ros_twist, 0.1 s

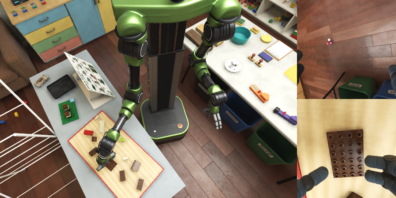R 479 -522 832, 1 -1 -100, -65 76 -2, 48, tips 0 -33 130, 12 32 131, -12 32 131. L 369 235 873, 55 3 -84, -83 -5 -55, 126, tips 0 75 145, 12 -74 147, -12 -73 147. Base. Camera 758 -260 2107, -47 7 -88, 20 98 -3

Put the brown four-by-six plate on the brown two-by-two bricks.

right_twist: {linear: {x: -0.006, y: 0.008, z: -0.096}, angular: {x: 0.00, y: 0.00, z: 0.00}}
right_gripper: {position: 0.049}
right_thumb: {thumb_x: 0.000, thumb_y: 0.000, thumb_z: 0.000}
right_index: {index_x: 0.000, index_y: 0.000, index_z: 0.000}
right_middle: {middle_x: 0.000, middle_y: 0.000, middle_z: 0.000}
left_twist: {linear: {x: 0.000, y: 0.000, z: 0.000}, angular: {x: 0.00, y: 0.00, z: 0.00}}
left_gripper: {position: 0.126}
left_thumb: {thumb_x: 0.000, thumb_y: 0.000, thumb_z: 0.000}
left_index: {index_x: 0.000, index_y: 0.000, index_z: 0.000}
left_middle: {middle_x: 0.000, middle_y: 0.000, middle_z: 0.000}
cmd_vel: {linear: {x: 0.000, y: 0.000}, angular: {z: 0.00}}
